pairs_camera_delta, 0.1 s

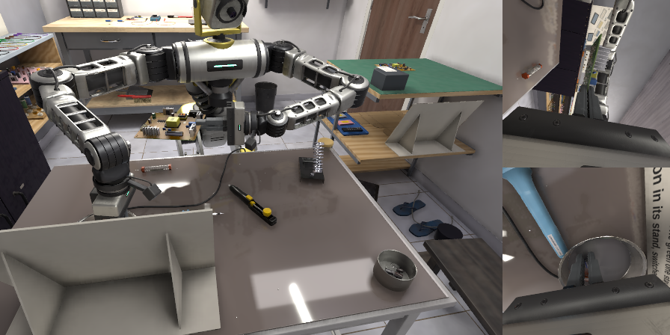R -295 140 646, -12 82 56, 4 57 -82, 8. L -139 -118 766, -100 2 -9, 3 -83 -56, 1. Base. Camera 1242, 3 -82 -57

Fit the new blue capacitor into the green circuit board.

R: position x=+1 y=-29 z=-19 rotation rx=-0.1 ry=+1.1 rz=-0.7 grip=-8 | L: position x=+0 y=-1 z=+0 rotation rx=-0.1 ry=-0.1 rz=+0.2 grip=-1 | base forward=+0 left=+0 turn_left=+0.0
